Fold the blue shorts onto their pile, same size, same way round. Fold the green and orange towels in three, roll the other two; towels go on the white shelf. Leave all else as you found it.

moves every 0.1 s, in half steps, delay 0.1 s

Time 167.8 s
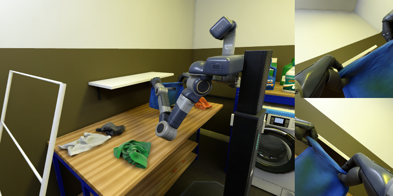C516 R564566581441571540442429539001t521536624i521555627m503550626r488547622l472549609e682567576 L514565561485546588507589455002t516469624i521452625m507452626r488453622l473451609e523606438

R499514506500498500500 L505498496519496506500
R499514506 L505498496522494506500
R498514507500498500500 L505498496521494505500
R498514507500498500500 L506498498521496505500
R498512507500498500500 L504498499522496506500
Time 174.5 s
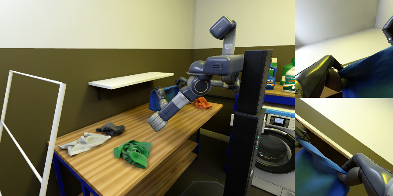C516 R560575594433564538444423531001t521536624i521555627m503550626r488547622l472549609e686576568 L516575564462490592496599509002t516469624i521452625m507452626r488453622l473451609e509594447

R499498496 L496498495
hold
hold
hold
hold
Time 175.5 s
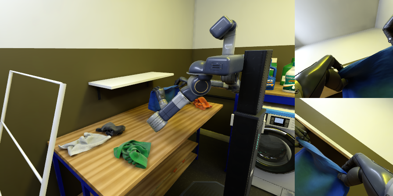C516 R559575594433564538444423531001t521536624i521555627m503550626r488547622l472549609e686577568 L516575564462490592496599509002t516469624i521452625m507452626r488453622l473451609e509594447

R498498507 L496498505502498499500
R494498515500498503500 L492498513
R487498522501496504500 L490500520500498500500
R483498530 L486500525500496500500
R480500537502498503500 L484498529e495494534
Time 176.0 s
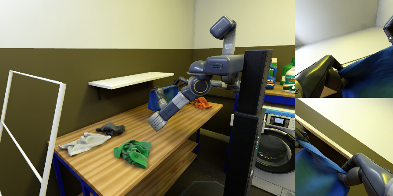C516 R556575599431563537445422530001t521536624i521555627m503550626r488547622l472549609e684576570 L513575568459490591496599510002t516469624i521452625m507452626r488453622l473451609e509595451

R479498538504496505500 L484498532501496502500e495492536
R479498538504496505500 L482498533501496502500e499494538
R479498538504496505500 L481500531500496500500e502494536
R481498534502496506500 L483500530500496500500e502492533
R483498530502498506500 L485500526500496500500e501492532
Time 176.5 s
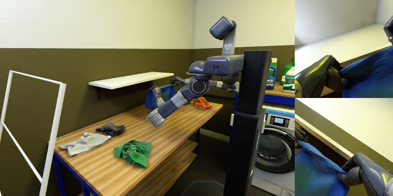C516 R550575610427559535447419526001t521536624i521555627m503550626r488547622l472549609e678577574 L508576578456489589495599509002t516469624i521452625m507452626r488453622l473451609e509593461

R486498525502498503500 L489498518
R490496517502498503500 L492498513500498500500
R496496508 L496498505
hold
R500498497
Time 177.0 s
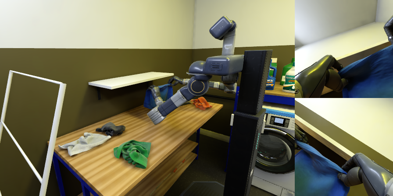C516 R547575615426557535448418524001t521536624i521555627m503550626r488547622l472549609e675578575 L506576582455490589495599509002t516469624i521452625m507452626r488453622l473451609e509592465

L500498497
hold
hold
B501498499
B504490496
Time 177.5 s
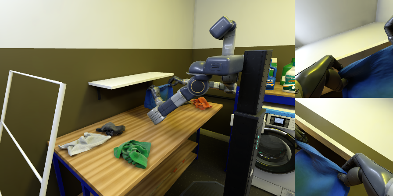C516 R547575615426557535448418524001t521536624i521555627m503550626r488547622l472549609e675579575 L506576582455490589495599509002t516469624i521452625m507452626r488453622l473451609e509592465

B509476492
B514463488
B517455485
B517455484
B515462486
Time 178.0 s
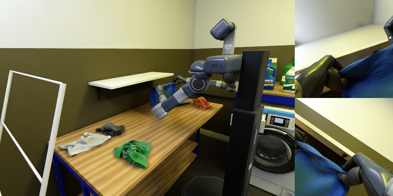C516 R564576638428557539450418527001t521536624i521555627m503550626r488547622l472549609e689579591 L521576607459490591495600509002t516469624i521452625m507452626r488453622l473451609e519592489

B510474491
hold
B500499500
hold
B501499499
